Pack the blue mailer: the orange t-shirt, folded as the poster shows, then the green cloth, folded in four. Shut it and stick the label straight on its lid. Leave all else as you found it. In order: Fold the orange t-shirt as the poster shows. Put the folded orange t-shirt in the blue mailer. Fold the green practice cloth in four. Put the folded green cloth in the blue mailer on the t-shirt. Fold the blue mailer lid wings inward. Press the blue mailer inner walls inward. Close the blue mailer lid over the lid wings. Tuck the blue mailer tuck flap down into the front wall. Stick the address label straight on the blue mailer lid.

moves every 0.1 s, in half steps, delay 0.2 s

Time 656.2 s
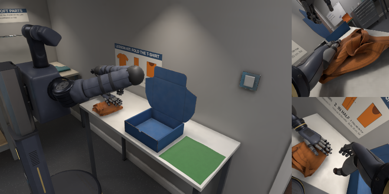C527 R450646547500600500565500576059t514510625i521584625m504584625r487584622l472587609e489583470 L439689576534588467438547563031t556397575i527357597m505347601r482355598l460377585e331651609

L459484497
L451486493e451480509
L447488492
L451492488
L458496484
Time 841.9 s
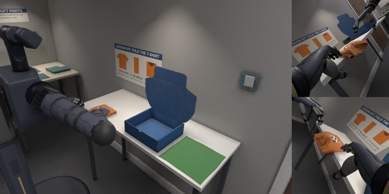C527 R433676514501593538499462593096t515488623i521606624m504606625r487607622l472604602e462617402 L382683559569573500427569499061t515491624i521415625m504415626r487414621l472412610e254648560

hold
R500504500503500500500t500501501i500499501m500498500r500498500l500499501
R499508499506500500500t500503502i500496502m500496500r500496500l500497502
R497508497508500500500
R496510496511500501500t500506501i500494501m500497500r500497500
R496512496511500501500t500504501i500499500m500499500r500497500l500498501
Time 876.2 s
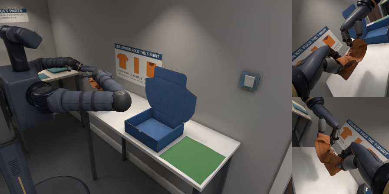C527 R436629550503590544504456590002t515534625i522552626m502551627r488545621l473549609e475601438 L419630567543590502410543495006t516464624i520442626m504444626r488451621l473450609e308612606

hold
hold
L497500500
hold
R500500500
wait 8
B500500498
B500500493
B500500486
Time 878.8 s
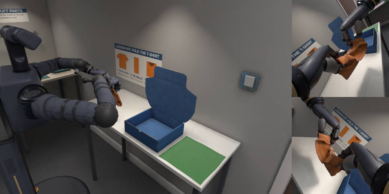C527 R454629522514590542528456585002t515534625i522551626m502551627r488545621l473549609e459601400 L442630543542590491412543519005t518464625i520442626m504445626r488451621l473450609e349612609

L500498497 B500500427
B500500424
B500500422
B500500420
B500500418
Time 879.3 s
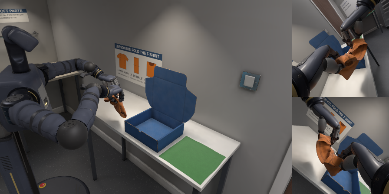C527 R463629489525590536550456574002t514534625i522551626m502551627r488545621l473549609e434601369 L458630512538590480421543543005t519464625i519442626m504445625r488451620l473450609e388612601

R499498499 B500500417
B500500417
B500500418
B500500419
L499500501 B500500420
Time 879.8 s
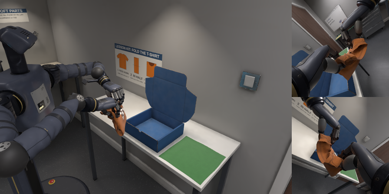C527 R462629449535590526571456555002t514534625i522551626m502551627r488545620l473549609e397601345 L464630473530590469438543566005t520463624i519442626m504446625r488452620l473450609e426612580

B500500422
B500500424
B500500428
B500500432
B500500436
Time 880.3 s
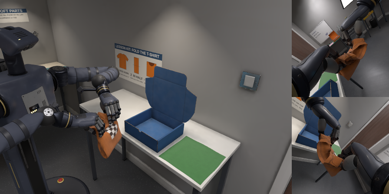C527 R450629414542590515584456531001t513535625i522551626m502551627r488545620l473549609e357601334 L459630436519590461460543581004t521463624i519442626m504446625r488452620l473450609e454612550

B500500440
R501500501 B500500445
B500500450
L501500501 B500500456
B500500462
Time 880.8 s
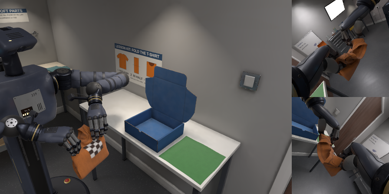C527 R434629390544590505589456510001t513535625i522551626m502551627r488545620l473549609e326601334 L447630409509590458480543588004t522463624i519442626m504446625r488452620l473450609e469612523

B500500468
L500500503t498465482 B500500475
B500500481
R501500501 L503498503 B500500488
B500500495
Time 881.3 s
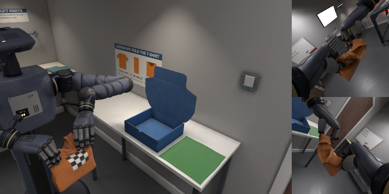C527 R423629379544590499590456499001t512535625i522551626m502551627r488545620l473549609e310601336 L439630396504590457492543590003t522462624i519442626m504446625r488452620l473450609e474612508

R501498501 B503500499
B509500500
R501500499 B517500501
B525500501
B533500500
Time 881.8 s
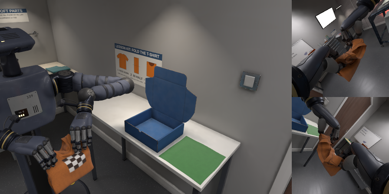C527 R423629376544590498590456498001t512535625i522551626m502551627r488545620l473549609e312601334 L439629394504590457493543590003t522462624i519442626m504446625r488452620l473450609e477612504

B539500500
L501502499 B545500500
B551500500
B556500500
B560500500
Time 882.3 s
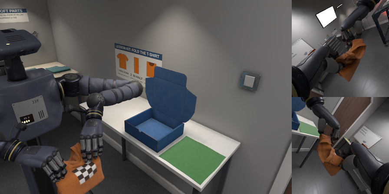C527 R438629362544590498590456498001t512535625i522551626m502551627r488545620l473549609e329601318 L455629379504590457493543590003t522462624i519442626m504446625r488452620l473450609e494612488

B564500500
B567500500
B569500500
B570500500
B569500500
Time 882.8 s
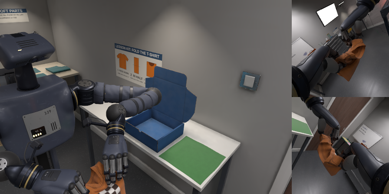C527 R464629337544590498590456498001t512535625i522551626m502551627r488545620l473549609e355601293 L480630354503590457493543590003t522462624i519442626m504446625r488452620l473450609e519612463

B568500500
B567500500
B565500500
B562500500
B557500500
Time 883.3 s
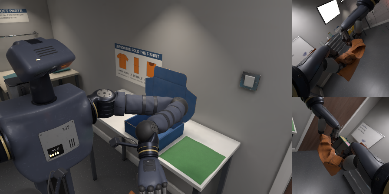C527 R491629311544590498590456498001t512535625i522551626m502551627r488545620l473549609e382601267 L508630328503590457493543590003t522462624i519442626m504446625r488452620l473450609e547612437

B552500500
B547500500
R497498503 B541500500
B534500500
B526500500
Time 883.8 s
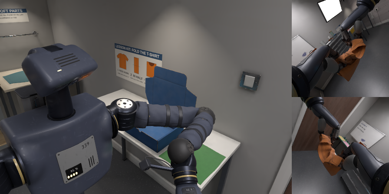C527 R513629290544590498590456498001t512535625i522551626m502551627r488545620l473549609e402601247 L529630307503590457493543590003t522462624i519442626m504446625r488452620l473450609e567612418

B519500500
B512500500
hold
B500500504
B499500510
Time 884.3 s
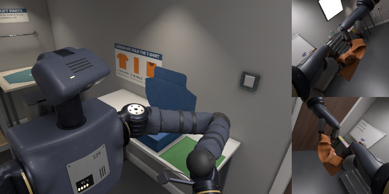C527 R521629282544590498590456498001t512535625i522551626m502551627r488545620l473549609e409601241 L537630299503590457493543590003t522462624i519442626m504446625r488452620l473450609e574612411

B500500517
B500500523
B500500530
R501500501 L501500501 B500500536
B500500542
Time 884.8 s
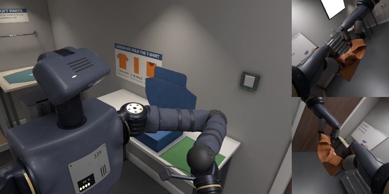C527 R526629287544590501590456503001t512535625i522551626m502551627r488545620l473549609e419601239 L541630305506590457488543589003t522462624i519442626m504446625r488452620l473450609e571612421

B500500548
L500500503 B500500553
B500500557
L500498503500498500500 B500500562
R500498503 B500500566
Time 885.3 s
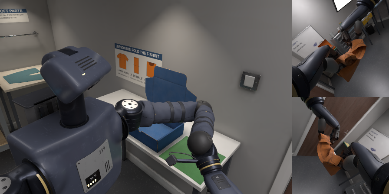C527 R541629304543590509588456519001t513535625i522551626m502551627r488545620l473549609e445601237 L553630325513590459472543586003t522462624i519442626m504446625r488452620l473450609e560612445

B500500570
L501500501m500510495 B500500573
B500500577
B500500579
Li500524490l500501500 B500500580
